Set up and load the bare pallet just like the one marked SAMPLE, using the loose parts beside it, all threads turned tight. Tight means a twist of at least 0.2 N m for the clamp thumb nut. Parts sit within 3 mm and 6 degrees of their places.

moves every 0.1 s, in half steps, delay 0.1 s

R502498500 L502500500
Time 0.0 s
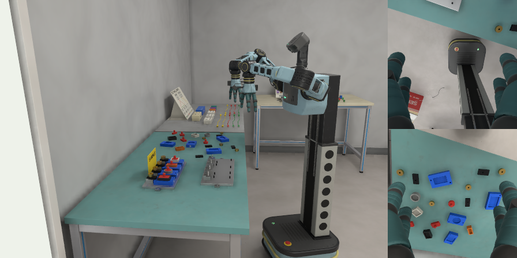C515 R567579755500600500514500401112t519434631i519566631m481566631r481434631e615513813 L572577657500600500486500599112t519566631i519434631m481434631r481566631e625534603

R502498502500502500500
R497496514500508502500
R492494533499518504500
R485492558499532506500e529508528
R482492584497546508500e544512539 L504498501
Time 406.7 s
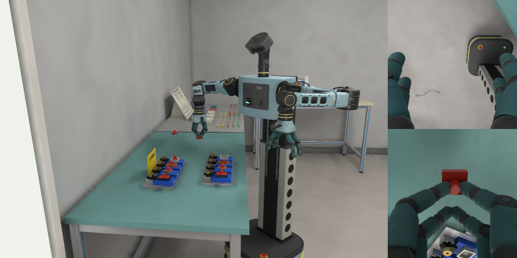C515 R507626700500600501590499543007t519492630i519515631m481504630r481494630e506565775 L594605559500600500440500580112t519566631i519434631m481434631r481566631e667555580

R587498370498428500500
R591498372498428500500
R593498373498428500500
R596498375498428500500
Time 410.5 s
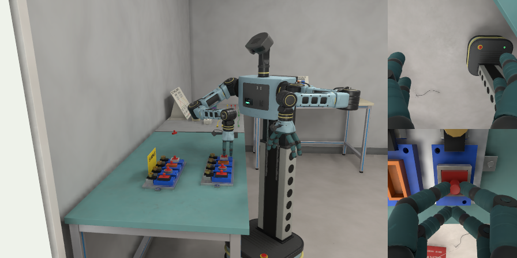C515 R543640649498600502513498599007t519492630i519515631m481504630r481494630e501588711 L594605559500600500440500580112t519566631i519434631m481434631r481566631e667556580

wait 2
Rt500506498i500490497m500491496r500509496
Rt500501500i500501500m500499500r500499500
Rt500498500i500502500m500502500r500498500
Rt500496500i500504500m500504500r500496500
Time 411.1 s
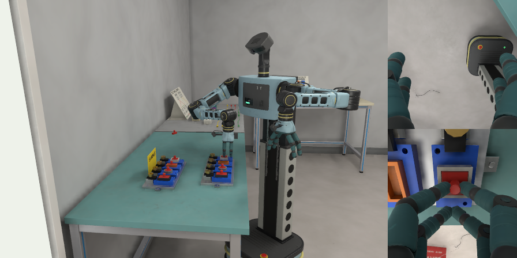C515 R543640649498600502513498599009t519491631i519516631m481505631r481493631e501588711 L594605559500600500440500580112t519566631i519434631m481434631r481566631e667556580

Rt500491500i500508500m500512500r500491500
Rt500491500i500508500m500512500r500491500
Rt500494500i500503500
Ri500496500r500496500
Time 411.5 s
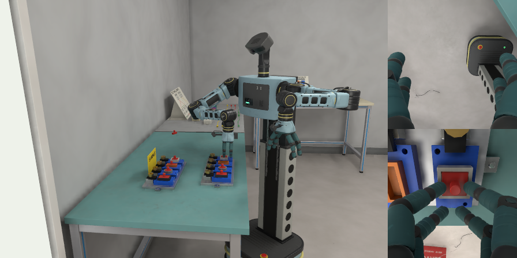C515 R543640649498600502513498599025t519482631i519524631m481515631r481484631e501589712 L594605559500600500440500580112t519566631i519434631m481434631r481566631e667556580

hold
hold
R499486504
R497468508500502500500t500498500i500501500m500503500r500497500
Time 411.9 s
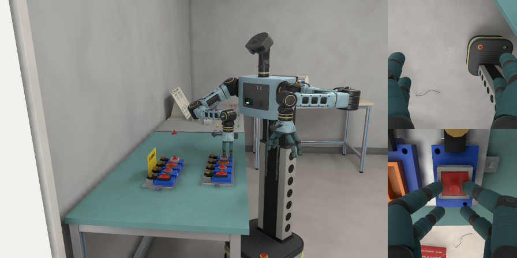C515 R543640649498600502512498599022t519481631i519519631m481518631r481482631e501588712 L594605559500600500440500580112t519566631i519434631m481434631r481566631e667556580

R483446523500508500500
R468432543500516500500r500498500
R445438569500528500500i500501500m500501500
R424456594500536500500
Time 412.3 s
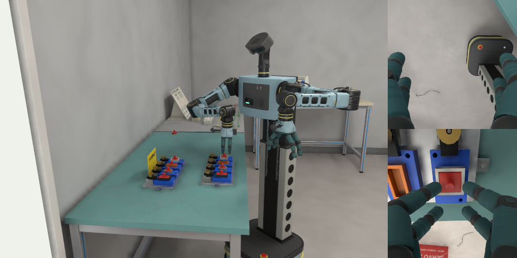C515 R540632652499600501518499598025t519479631i519520631m481521631r481479631e498585717 L594606559500600500440500580112t519566631i519434631m481434631r481566631e667556580

R410476614500544500500
R404490625500548500500
R402496632502552498500
R402498634502552498500
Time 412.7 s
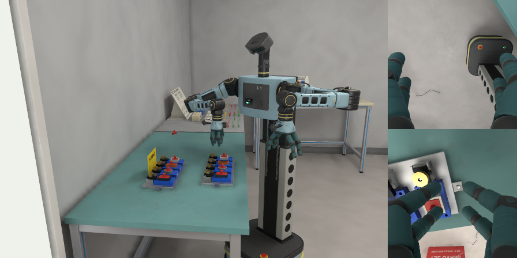C515 R525628669499600500540500591025t519479631i519521631m481521631r481479631e495580742 L594605559500600500440500580112t519566631i519434631m481434631r481566631e667556580

R404500637502552500500
R406500637502552500500
R411500640502552500500
R413498641500552500500
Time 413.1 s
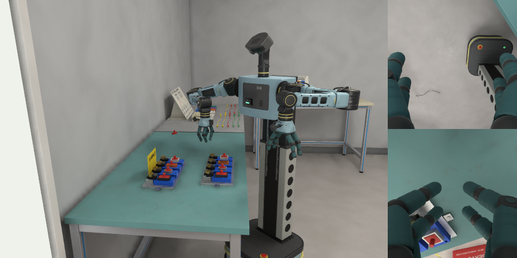C515 R510628690500600501565499576025t519479631i519521631m481521631r481479631e502569769 L594605559500600500440500580112t519566631i519434631m481434631r481566631e667556580

R415498641500552502500
R417498641502552502500
R419498642502552502500
R423500642502552500500
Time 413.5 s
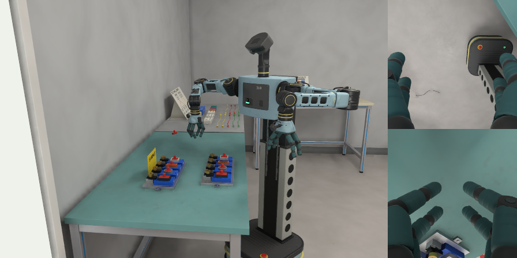C515 R496628712501600500584499554025t519479631i519521631m481521631r481479631e516554786 L594605559500600500440500580112t519566631i519434631m481434631r481566631e667556580

R424502645500552500500e577440545
R426504645500552502500
R428508647500552502500
R432512648502552502500
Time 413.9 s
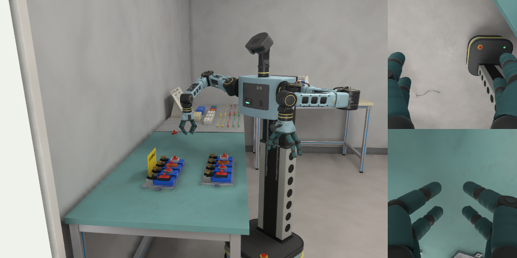C515 R485628732501600500595499532025t519479631i519521631m481521631r481479631e525547791 L594605559500600500440500580112t519566631i519434631m481434631r481566631e667556580

R434514650502552502500
R438514651502552500500
R439514652502550500500
R443512654502550502500
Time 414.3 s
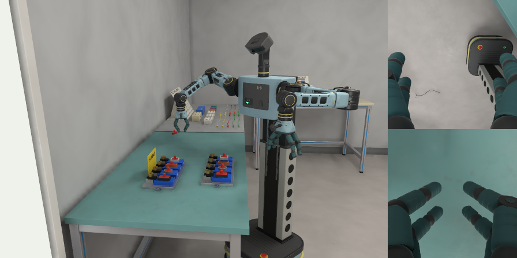C515 R472631759501600500600499499025t519479631i519521631m481521631r481479631e531542793 L594605559500600500440500580112t519566631i519434631m481434631r481566631e667556580

R445514655502552502500
R447514655502552502500
R449514655502552502500
R453514654502550502500
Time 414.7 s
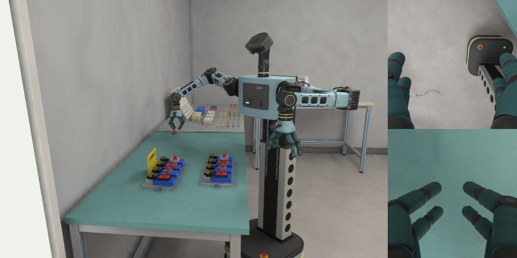C515 R463633784501600499596499471025t519479631i519521631m481521631r481479631e529544793 L594605559500600500440500580112t519566631i519434631m481434631r481566631e667556580

R457514645502548502500
R464512630502542502500
R474510599502532500500
R483508568504522501500
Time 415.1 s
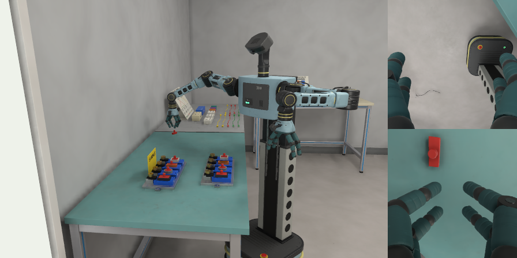C515 R456635804500600498586499450025t519479631i519521631m481521631r481479631e524549791 L594605560500600500440500580112t519566631i519434631m481434631r481566631e667556580

R491504537
R497502516502506500500
hold
hold
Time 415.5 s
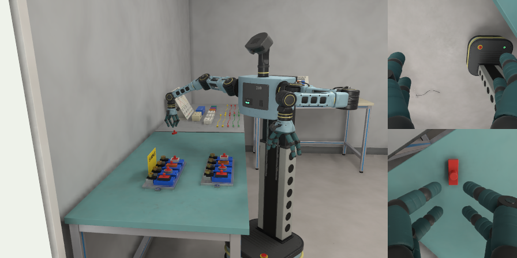C515 R453636813500600499581499441025t519479631i519521631m481521631r481479631e520553789 L594605559500600500440500580112t519566631i519434631m481434631r481566631e667556580

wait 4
R504498499
hold
R504498499
hold
hold
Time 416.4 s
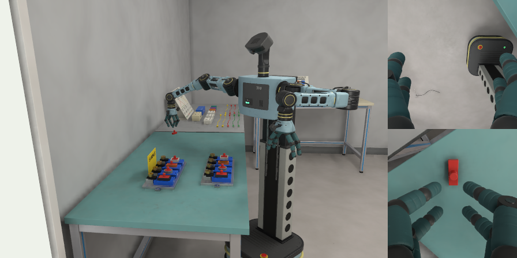C515 R454636813500600499581499441025t519479631i519521631m481521631r481479631e520553789 L594605560500600500440500580112t519566631i519434631m481434631r481566631e667556580

R504518499
R506538499
R504552499502500500500
R504552499
R502542498
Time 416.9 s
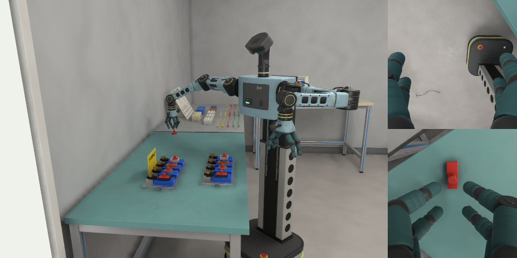C515 R454642813500600500581499441025t519479631i519521631m481521631r481479631e518556787 L594605559500600500440500580112t519566631i519434631m481434631r481566631e667556580

R502530500
R502518502
hold
R502502500
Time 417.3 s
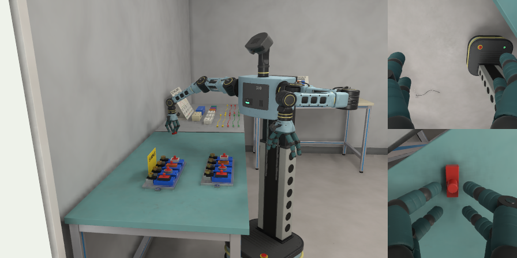C515 R454647813500600500581500441025t519479631i519521631m481521631r481479631e517558786 L594605560500600500440500580112t519566631i519434631m481434631r481566631e667556580

Rt500504500i500495500m500495500r500505500
hold
Rt500504500i500495500m500495500r500505500
Rt500504500i500495500m500495500r500505500
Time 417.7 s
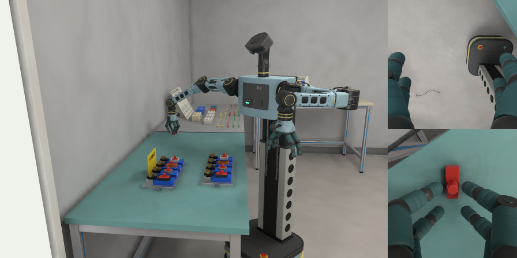C515 R454648813500600500581500441020t519482631i519518631m481518631r481482631e517558786 L594605559500600500440500580112t519566631i519434631m481434631r481566631e667556580

Rt500504500i500495500m500495500r500505500
Rt500504500i500495500m500495500r500505500
Rt500504500i500495500m500495500r500505500
Rt500499500i500499500m500495500r500505500
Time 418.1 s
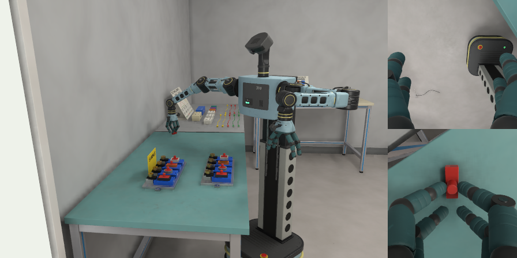C515 R454648813500600500581500441011t519486631i519513632m481512631r481488631e517558786 L594605559500600500440500580112t519566631i519434631m481434631r481566631e667556580

Rm500495500r500505500
Ri500500499m500495500r500505500
Rt500502500i500496499m500499500r500501500
Rt500507498i500489496m500493496r500507496
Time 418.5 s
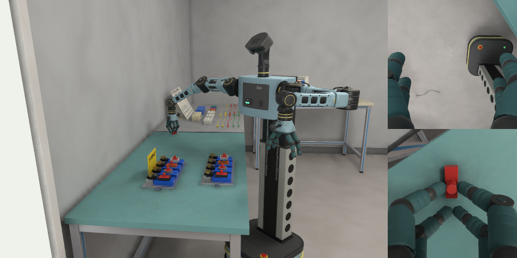C515 R454648813500600500581500441012t519485631i519513632m481507631r481493631e517558786 L594605559500600500440500580112t519566631i519434631m481434631r481566631e667556580

Rt500511495i500482492m500486492r500514492
Rt500513494i500479490m500483490r500517490
Ri500480490
hold
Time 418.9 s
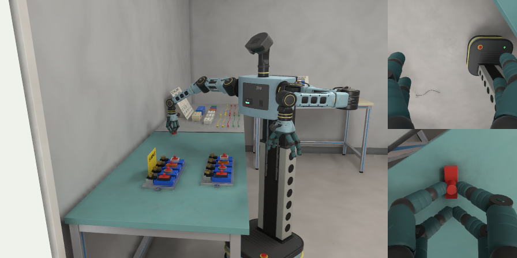C515 R454648813500600500581500441007t519487630i519511631m481506630r481495630e517558786 L594605559500600500440500580112t519566631i519434631m481434631r481566631e667556580

hold
R504484499
R505468493500498500500
R513438476498494500500
R521412455498486500500
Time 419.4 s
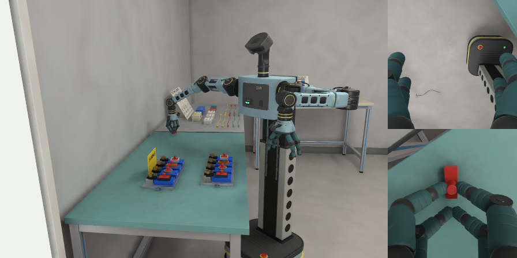C515 R454646812500600500581500441007t519487630i519511631m481505630r481495630e518556787 L593605560500600500440500580112t519566631i519434631m481434631r481566631e667556580

R532400425500476500500e575434536
R544402396500468500500e579436533
R552426371500460500500
R559452358498456500500
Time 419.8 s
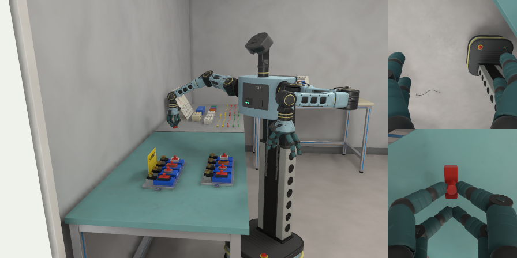C515 R458632802500600501587500450007t519487630i519511631m481505630r481495630e528547792 L594605560500600500440500580112t519566631i519434631m481434631r481566631e667556580

R562476353498452500500
R562488349498452500500
R564496349498452498500
R566498350496452497500
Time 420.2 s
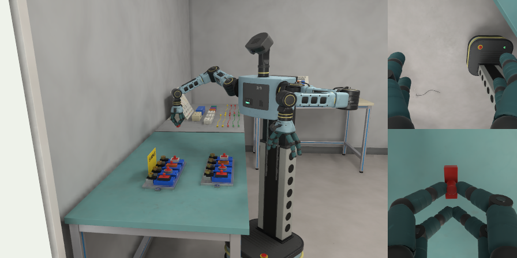C515 R468626777499600501597501477007t519487630i519511631m481505630r481495630e536539795 L594605559500600500440500580112t519566631i519434631m481434631r481566631e667556580

R566500350496452497500
R568500350496452497500
R568500350498452498500
R568500352498452500500e459528490
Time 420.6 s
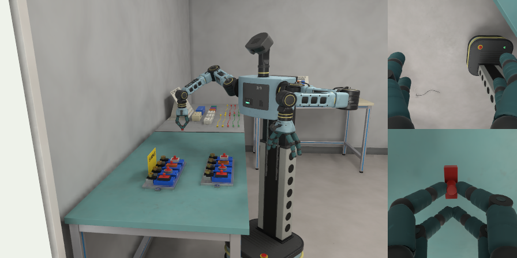C515 R478626753500600501600500503007t519487630i519511631m481505630r481495630e534540794 L594605559500600500440500580112t519566631i519434631m481434631r481566631e667556580

R570500352498452500500e448542486
R570500352498452500500
R570498354498454500500
R570500354498454498500
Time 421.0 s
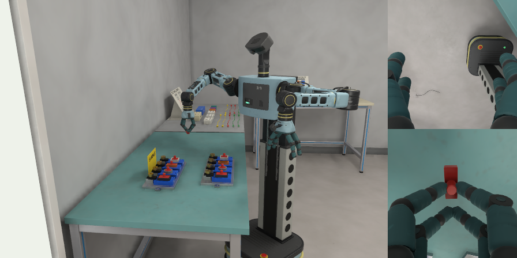C515 R489626729499600501596500529007t519487630i519511631m481505630r481495630e524547790 L594605559500600500440500580112t519566631i519434631m481434631r481566631e667556580

R569500356498454498500
R571500357498452500500
R571498357498452500500
R573498357498452500500e411600376
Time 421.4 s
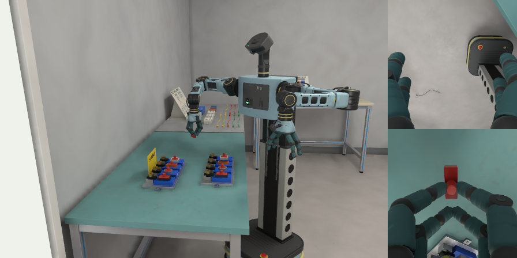C515 R499626709500600501587499550007t519487630i519511631m481505630r481495630e512558782 L594605559500600500440500580112t519566631i519434631m481434631r481566631e667556580

R574498355498454500500
R573498357498454500500
R575498357498454500500
R575498357498452502500
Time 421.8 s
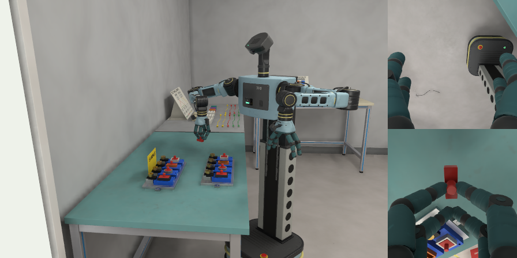C515 R512626683501600501569499573007t519487630i519511631m481505630r481495630e497577754 L594605559500600500440500580112t519566631i519434631m481434631r481566631e667556580

R577498358498452502500
R577498358498452502500
R579498360498452500500
R578498362498454500500
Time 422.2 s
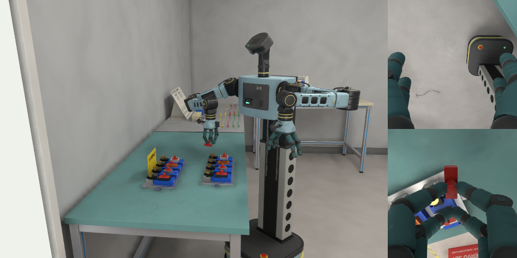C515 R523626659500600501547499588007t519487630i519511631m481505630r481495630e496583726 L594605559500600500440500580112t519566631i519434631m481434631r481566631e667556580

R576500365498454500500
R572506375496458499500t500511496i500479489
R560522395496464499500
R547538421496472499500
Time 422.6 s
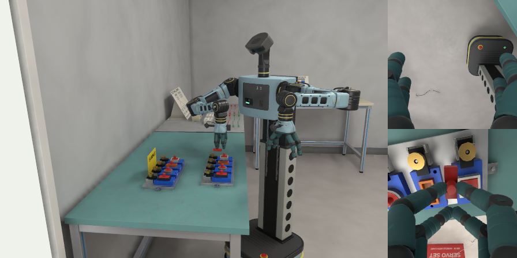C515 R536627638500600502524498597007t519487630i519511631m481505630r481495630e502583703 L594606559500600500440500580112t519566631i519434631m481434631r481566631e667556580

R529546451496482499500
R515544474
R506530491
hold
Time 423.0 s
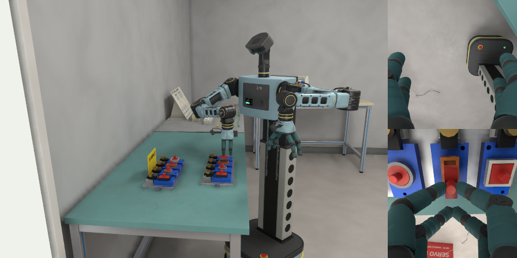C515 R541633629500600501515499599007t519487630i519510631m481505630r481495630e506584697 L594605559500600500440500580112t519566631i519434631m481434631r481566631e667556580

R500506502
hold
hold
hold
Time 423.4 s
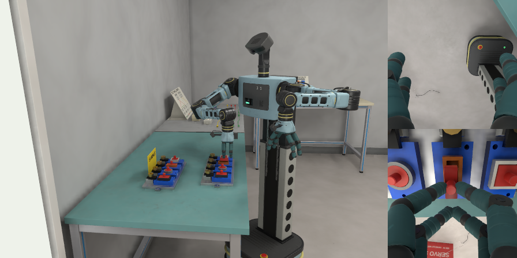C515 R541635629500600500514500599007t519487630i519510631m481505630r481495630e506585698 L594605559500600500440500580112t519566631i519434631m481434631r481566631e667556580

hold
hold
R499500506
hold
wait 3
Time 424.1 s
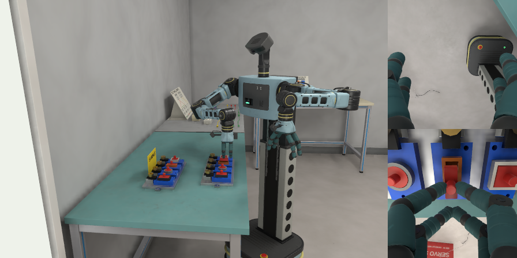C515 R540635629500600500514500599007t519487630i519510631m481505630r481495630e506585698 L594605559500600500440500580112t519566631i519434631m481434631r481566631e667556580

R497502504502500502500
R497504506504500503500
R497506506
hold
R499506504
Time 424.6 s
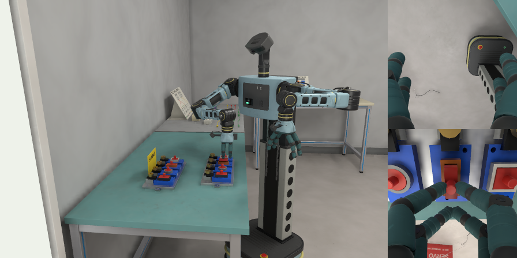C515 R540636630499600502514498599007t519487630i519510631m481505630r481495630e506585698 L594605559500600500440500580112t519566631i519434631m481434631r481566631e667556580

R502508502
R502512502
R502514502
R499516504
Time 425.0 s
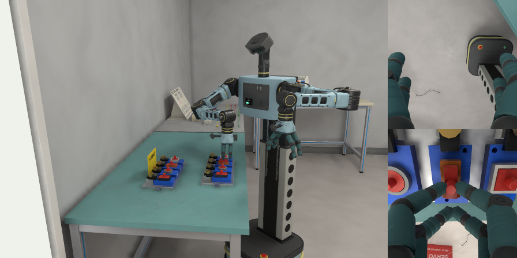C515 R540638630499600502514498599007t519487630i519510631m481505630r481495630e507586698 L594605559500600500440500580112t519566631i519434631m481434631r481566631e667556580

R499516504
R499512504
hold
R502502502
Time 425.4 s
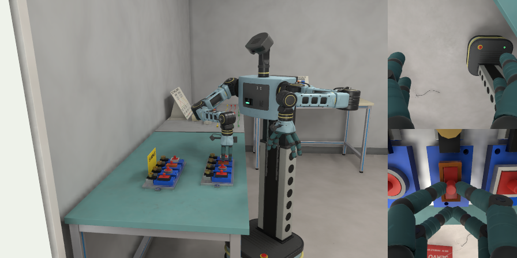C515 R540640630499600502514498599007t519487630i519510631m481505630r481495630e507587698 L594605559500600500440500580112t519566631i519434631m481434631r481566631e667556580

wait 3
Rt500509497i500485493m500488494r500512494
Rt500503499i500495498m500496498r500504498
Rt500499500i500501500m500501500r500499500
Rt500497500i500503500m500503500r500497500
Rt500495500i500505500m500505500r500495500
Rt500493500i500507500m500510500r500490500
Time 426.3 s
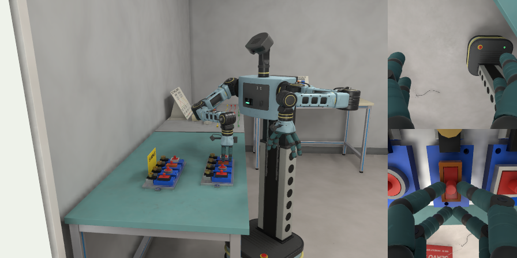C515 R540640630499600502514498599014t519484631i519514631m481509630r481492630e507587698 L594605559500600500440500580112t519566631i519434631m481434631r481566631e667556580

Rt500496500m500509501r500490501
Rt500500501i500503500m500507501
hold
Rt500501500m500502500
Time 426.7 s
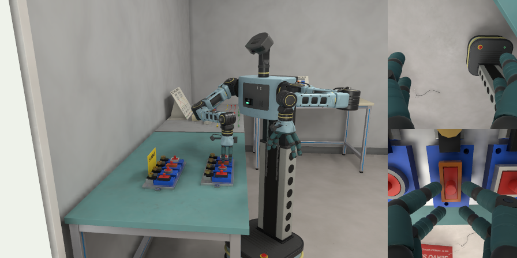C515 R540640630499600502514498599022t519480631i519519631m481517631r481483631e507587698 L594605559500600500440500580112t519566631i519434631m481434631r481566631e667556580

hold
Rm500501500r500499500
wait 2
R499486504t500488500i500512500m500513500r500488500
R496468509500502500500t500476500i500524500m500524500r500476500
R485436524500508500500m500523500
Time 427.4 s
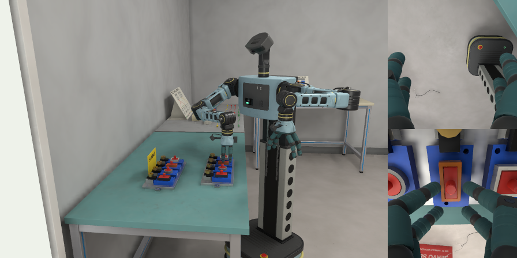C515 R540638630499600502515499599041t519470631i519528632m481528631r481472631e507586698 L594605559500600500440500580112t519566631i519434631m481434631r481566631e667556580

R470408543500516500500e464462532
R448386572500526500500e442436559
R429374597500536500500r500497500e429412587
R417374619500544500500e428396613
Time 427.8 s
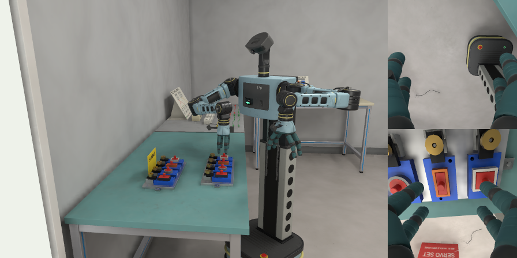C515 R533622639499600501526500596069t519457631i519542631m481543631r481458631e499578706 L594606559500600500440500580112t519566631i519434631m481434631r481566631e667555580

R409384630500548498500i500501500e440400635
R408410636502550498500
R406438637502552498500
R405464639502552498500
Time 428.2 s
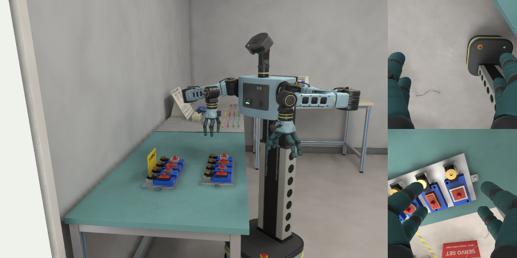C515 R518607659500600499551501586069t519457631i519543631m481543631r481457631e490565730 L594605559500600500440500580112t519566631i519434631m481434631r481566631e667556580

R403484639502552498500
R403494639502552498500
R403498639502552500500
R403498639502554500500
